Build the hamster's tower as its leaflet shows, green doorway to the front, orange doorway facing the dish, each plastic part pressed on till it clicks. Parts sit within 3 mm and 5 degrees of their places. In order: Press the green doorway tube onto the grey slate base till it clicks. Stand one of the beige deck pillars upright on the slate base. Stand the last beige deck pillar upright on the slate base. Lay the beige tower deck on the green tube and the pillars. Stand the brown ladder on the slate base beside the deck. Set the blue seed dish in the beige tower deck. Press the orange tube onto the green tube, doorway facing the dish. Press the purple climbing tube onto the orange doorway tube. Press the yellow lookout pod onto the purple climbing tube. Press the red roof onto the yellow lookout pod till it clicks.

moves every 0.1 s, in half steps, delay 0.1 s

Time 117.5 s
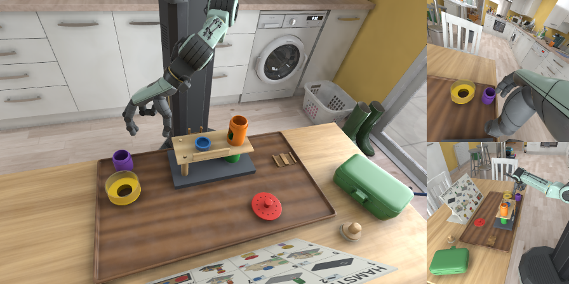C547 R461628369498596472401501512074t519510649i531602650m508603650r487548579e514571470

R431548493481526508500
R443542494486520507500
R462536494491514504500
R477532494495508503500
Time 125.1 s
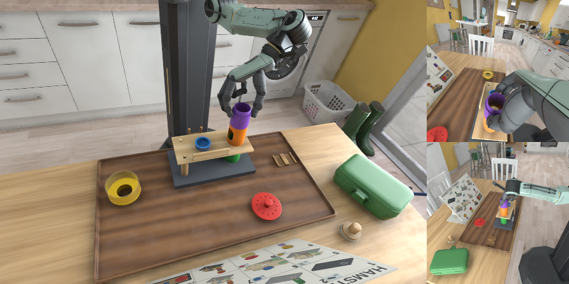C547 R530609378501590457400500497052t521520649i533591650m508591649r487552568e512571478

Rt500498500i499503500m500503500
Rt500493500i499507500m500507500r500498504
Rt499493500i499507500m500508500r500497507
Rt499497500i499503500m500504500r500497508
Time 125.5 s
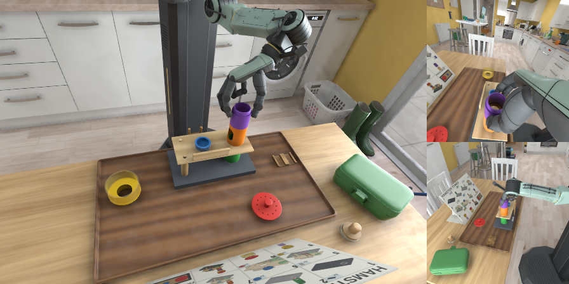C547 R530609378501590457400500497061t521516649i531596650m508596650r487551570e512571478

R500500500i500499500m500499500r500499507
Rt499502500i500498500r500499505
hold
Rr500500502
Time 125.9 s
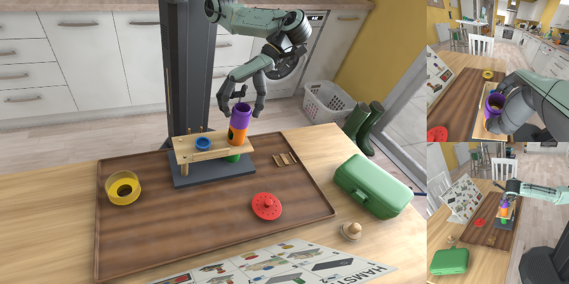C547 R530609378501590457400500497063t520515649i531597650m508597650r487548578e512571478

hold
hold
R499478506t500496500i500504500m500504500
R493456507
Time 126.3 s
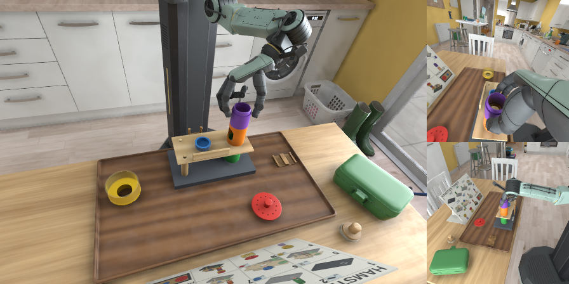C547 R530609378501590457400500497062t520516649i531596650m508597650r487549580e512571478

R468448499
R439452487t500499500i500501500m500501500
R418470473t500497500i500503500m500503500
R405492461t500493500i500507500m500507500
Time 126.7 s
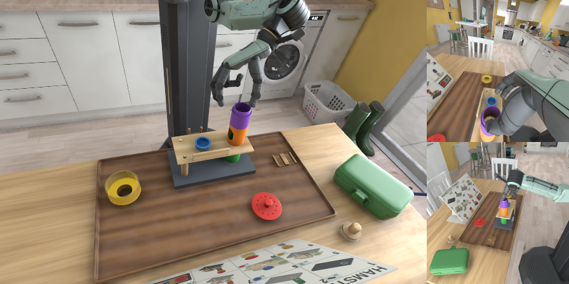C547 R520598377502591458400501497069t519512649i531600650m508600650r487549580e512571480

R403514454501498502500t500490500i500510500m500510500
R407528449504496502500t500489500i500511500m500511500
R410538447509490503500t500489500i500511500m500511500
R414544446518482505500t500490500i500509500m500510500
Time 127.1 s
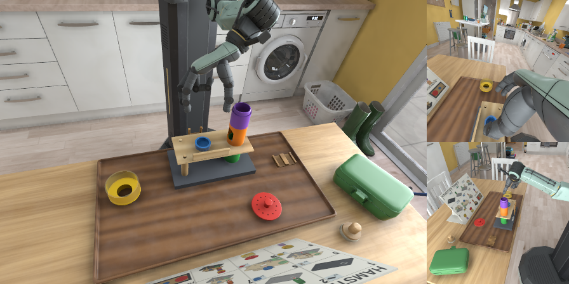C547 R499601367504592461400501494092t519501649i531612650m508612650r487549580e515571476

R413548444524478508500
R412552443527476509500
R415558443528474510500
R416560445528474510500
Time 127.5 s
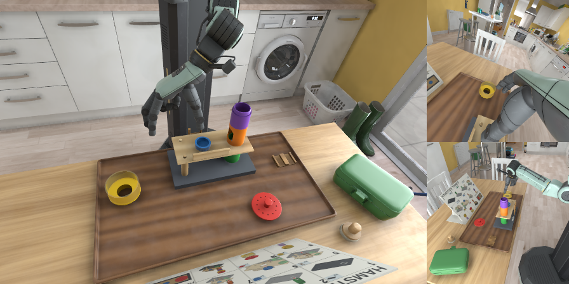C547 R480613356506598481403501476108t519493649i531619650m508620650r487549580e513571461

R420562447524476511500
R421564449519480511500
R429560453513488508500
R435554459
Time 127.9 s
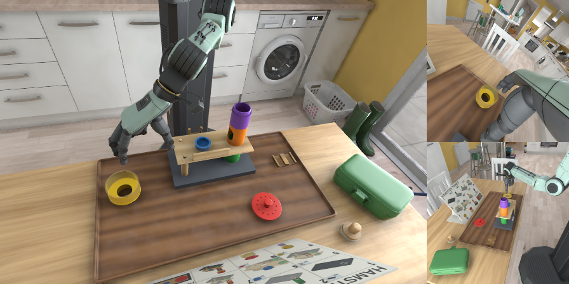C547 R461627345501600499408501460108t519493649i531619650m508620650r487549580e507567444

R445548467
R454542473
R467538479
R478534485
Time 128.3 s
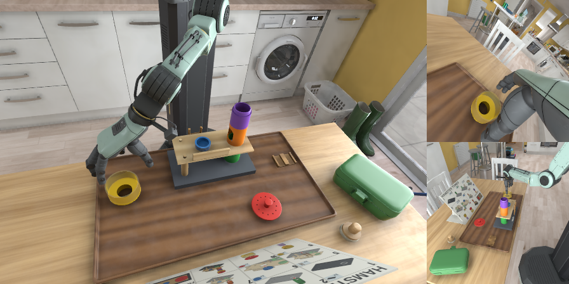C547 R451636339500600501409501459108t519493649i531619650m508620650r487549580e503563436

R491524494
R499508498
hold
hold
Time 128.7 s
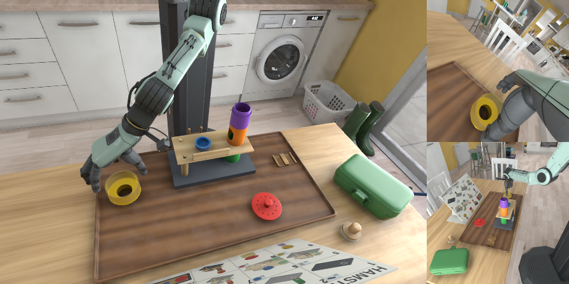C547 R447641337500600500409500459108t519493649i531619650m508620650r487549580e501561432

R500516500500498500500
R499530498
R497534499
R500532500t500502500i500498500m500498500
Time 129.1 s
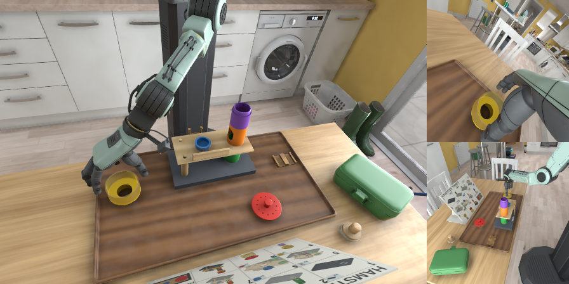C547 R447645337500600500409500458108t519493649i531619650m508620650r487549580e500561430

R501526502t500505500i500495500m500494500
R501520502t500508500i500492500m500491500
Rt500510500i500490500m500489500
R500502500t500511500i500490500m500489500
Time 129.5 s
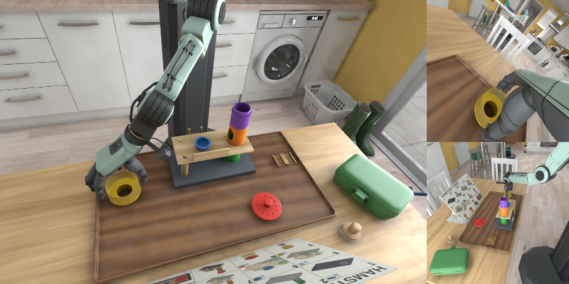C547 R447651337500600500409500458095t519499649i531612650m508613650r487549580e499560429

Rt500511500i500489500m500489500
Rt500508501i499497500m500497500r500500499
Rt501527500i499490501m500490499r500500497
Rt503545495i498482500m500483497r500500496
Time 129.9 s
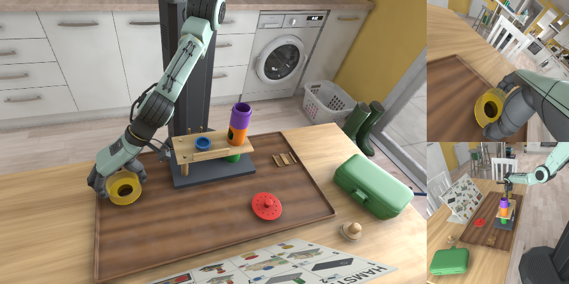C547 R447651337500600500409500458086t519502649i531607650m508606650r487549580e499560429

Rt503548493i498478499m500479496
Rt503548492i498475498m500477496r500500497
Rm500476496r500500497
Rr500500497
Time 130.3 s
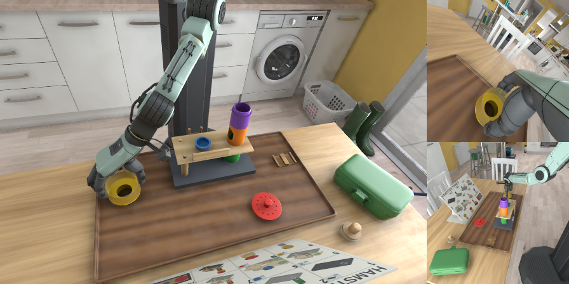C547 R447651337500600500409500458083t519506649i531608650m508607650r487549575e499560429

Rr500501497
Rr500501497
R501496502
R507476503r500501497
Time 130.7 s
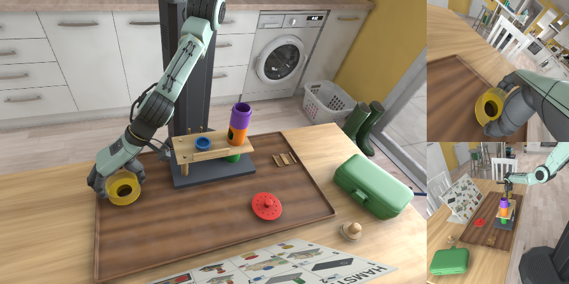C547 R447650337500600500409500458083t519506649i532608650m508607650r487550571e499560429

R513454506
R526440514
R538436521r500501498
R547432524
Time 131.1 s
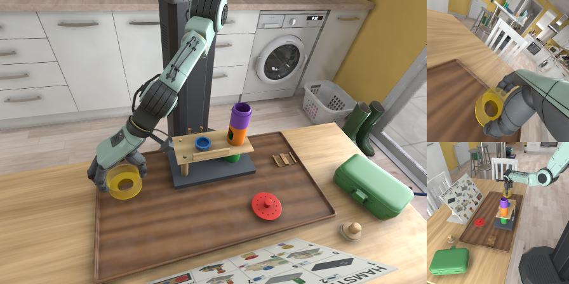C547 R450642338500600500409500459083t519506649i532608650m508607650r487551569e502563435

R556424528
R563420531502498499500
R568416534502494499500
R575414537502488499500
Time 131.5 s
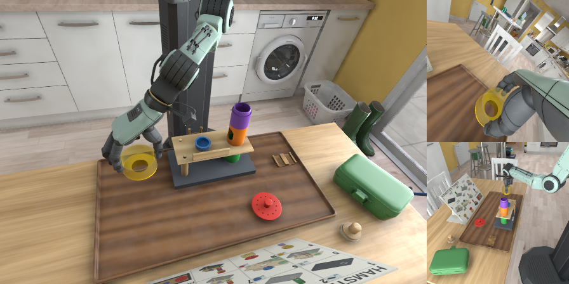C547 R463625344500600499409499458083t519506649i532608650m508607650r487551567e508567446

R580414541502486499500
R581418543504484499500
R583424543504482499500
R588428543502482499500
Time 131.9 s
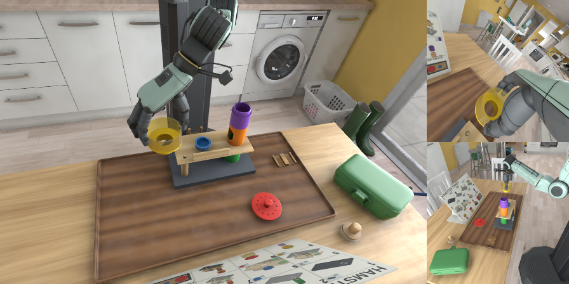C547 R480606353499600499414499449083t519506649i532608650m508607650r487551567e513570456

R591430544502482499500
R591434548503482498500
R594442549503484498500
R596450547503484498500
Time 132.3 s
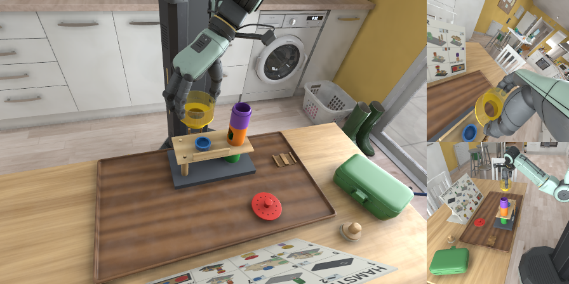C547 R500590363499600499422498438083t519506649i532608650m508607650r487551567e516571463

R593466547503486498500
R585484542503488498500
R573504536502490499500
R559518528501492497500
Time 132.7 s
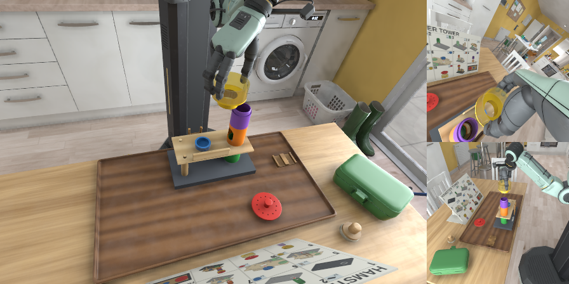C547 R520582373499600500429499430083t519506649i532608650m508607650r487551567e517571466

R539528520
R521528510
R508518502
hold
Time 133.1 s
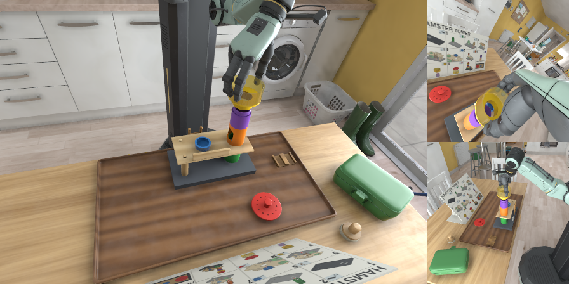C547 R529587377499600499431499428083t519506649i532608650m508607650r487551567e516571471

R500500500
hold
hold
R499504503502500499500t504547492i497475499
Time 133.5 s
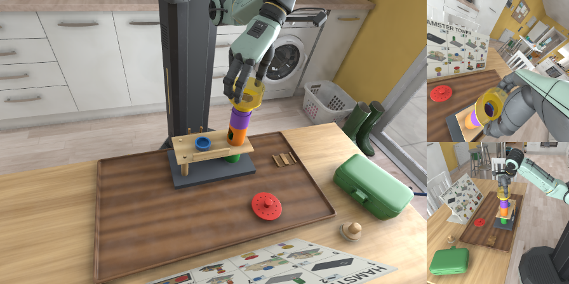C547 R530588377500600500431500428083t519506649i532608650m508607650r487551567e516571471

R499510503
R498512501
R500510500
R500510500
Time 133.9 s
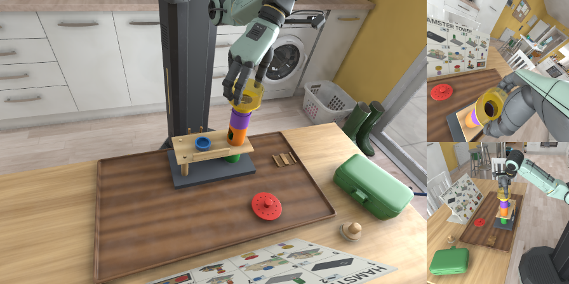C547 R530590377501600501431501428083t520506649i531608650m508607650r487551567e516571472

R500510500
R500510500
R500510500
R500510500
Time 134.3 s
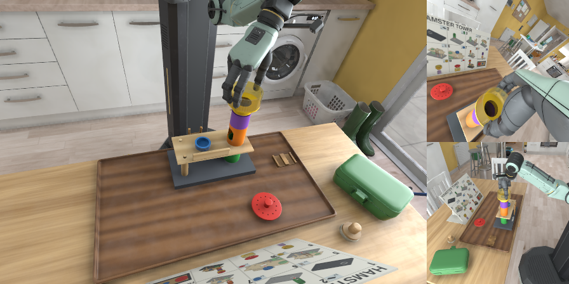C547 R530592377501600501431501428083t520506649i531608650m508607650r487551567e515571473

R500512500
R500518500
R500522500
R500526500
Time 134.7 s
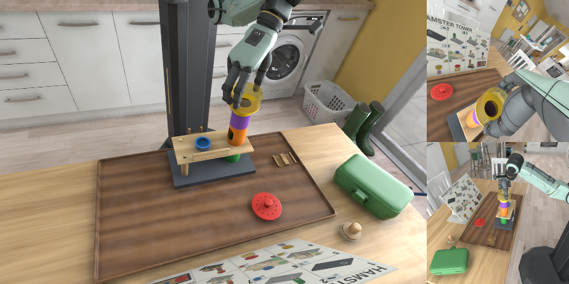C547 R530593377501600500431500428083t520505649i531608650m508607649r487551567e515571473

hold
hold
R501514502t501529498i499485500m500486499
R501504502t500505500i500497500m500497500
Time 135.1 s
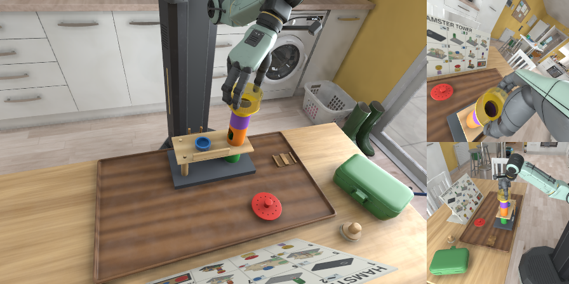C547 R530593377501600500431500428083t520505649i531607650m508607649r487551567e515571473

R500504500t500499500i500501500m500501500
R501504502503498501500
Rt501500500i500501500
Rt500500501i500501500m500501500
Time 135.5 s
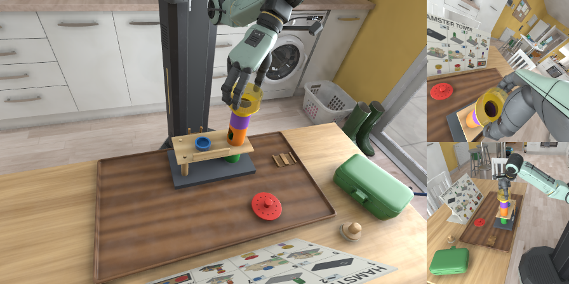C547 R530593377500600501431501427088t520503649i531610650m507609649r487551567e515571473

R500502500t500497500i500503500m500503500
Rt499494500i499506500m500506500r500498505
Rt500496499r500497507
Rt500498500i499502500m501502501r500497508
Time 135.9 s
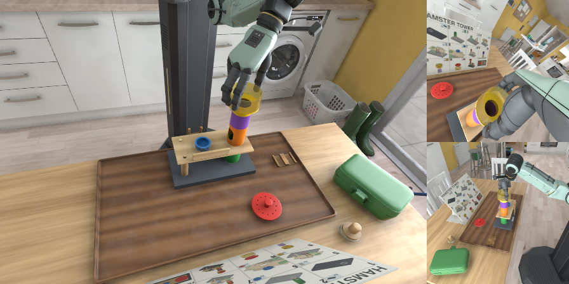C547 R530593377500600501432501427094t520500649i531613650m508612649r487551568e515571473

Rt500501500i500498500r500499507
Rr500500505
Rm500499500r500500504
Rr500500502
